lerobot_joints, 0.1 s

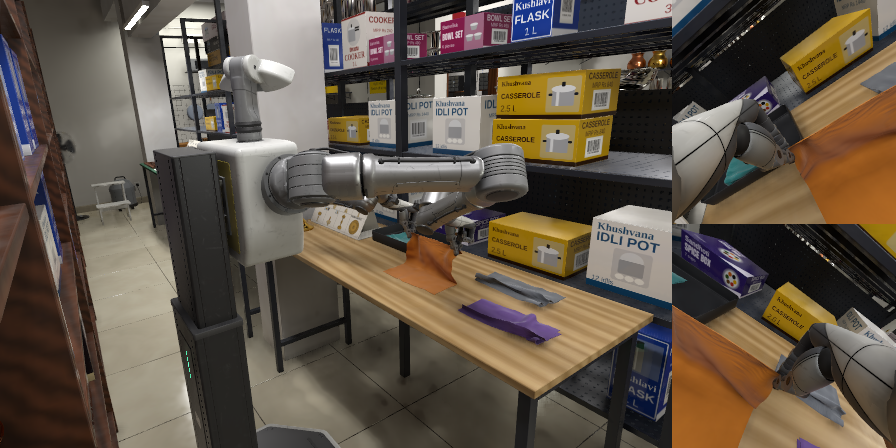R joints 78 56 -102 118 25 -61 108, 655 -143 119, 11 5 -99, 99 0 11, 0, tips 17 40 135, 19 53 135, 7 48 68, -11 47 60. L joints 55 42 -68 114 22 -81 84, 658 83 120, 11 -5 -99, -99 0 -11, 0, tips 17 -43 135, 18 -54 135, 7 -49 68, -11 -47 60. Torso joints 733. Base. Camera -340 -1016 597, 51 82 -28, 84 -54 -6
{"right_j1.pos": 78.1, "right_j2.pos": 56.4, "right_j3.pos": -101.6, "right_j4.pos": 118.2, "right_j5.pos": 24.7, "right_j6.pos": -61.2, "right_j7.pos": 107.6, "right_grip.pos": 0, "right_thumb_x.pos": 16.7, "right_thumb_y.pos": 40.2, "right_thumb_z.pos": 135.3, "right_index_x.pos": 18.9, "right_index_y.pos": 53.2, "right_index_z.pos": 135.0, "right_middle_x.pos": 7.1, "right_middle_y.pos": 48.3, "right_middle_z.pos": 67.5, "right_ring_x.pos": -10.7, "right_ring_y.pos": 46.9, "right_ring_z.pos": 60.4, "left_j1.pos": 54.6, "left_j2.pos": 41.5, "left_j3.pos": -67.7, "left_j4.pos": 114.3, "left_j5.pos": 22.4, "left_j6.pos": -80.9, "left_j7.pos": 83.8, "left_grip.pos": 0, "left_thumb_x.pos": 17.2, "left_thumb_y.pos": -43.1, "left_thumb_z.pos": 135.3, "left_index_x.pos": 18.2, "left_index_y.pos": -53.8, "left_index_z.pos": 135.2, "left_middle_x.pos": 7.2, "left_middle_y.pos": -48.6, "left_middle_z.pos": 67.9, "left_ring_x.pos": -10.7, "left_ring_y.pos": -46.7, "left_ring_z.pos": 60.4, "t1.pos": 733.0, "forward.pos": 0.0, "left.pos": 0.0, "turn_left.pos": 0.0}

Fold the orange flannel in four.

{"right_j1.pos": 80.5, "right_j2.pos": 54.2, "right_j3.pos": -102.6, "right_j4.pos": 112.3, "right_j5.pos": 32.1, "right_j6.pos": -56.3, "right_j7.pos": 103.7, "right_grip.pos": 0, "right_thumb_x.pos": 19.8, "right_thumb_y.pos": 68.2, "right_thumb_z.pos": 124.2, "right_index_x.pos": 22.5, "right_index_y.pos": 28.9, "right_index_z.pos": 123.1, "right_middle_x.pos": 7.1, "right_middle_y.pos": 48.3, "right_middle_z.pos": 67.4, "right_ring_x.pos": -10.7, "right_ring_y.pos": 46.9, "right_ring_z.pos": 60.4, "left_j1.pos": 56.4, "left_j2.pos": 40.2, "left_j3.pos": -66.9, "left_j4.pos": 108.2, "left_j5.pos": 28.1, "left_j6.pos": -77.9, "left_j7.pos": 80.7, "left_grip.pos": 0, "left_thumb_x.pos": 20.3, "left_thumb_y.pos": -69.8, "left_thumb_z.pos": 123.9, "left_index_x.pos": 22.8, "left_index_y.pos": -29.8, "left_index_z.pos": 123.3, "left_middle_x.pos": 7.1, "left_middle_y.pos": -48.1, "left_middle_z.pos": 68.3, "left_ring_x.pos": -10.7, "left_ring_y.pos": -46.1, "left_ring_z.pos": 60.5, "t1.pos": 734.4, "forward.pos": 0.2, "left.pos": 0.0, "turn_left.pos": 0.0}
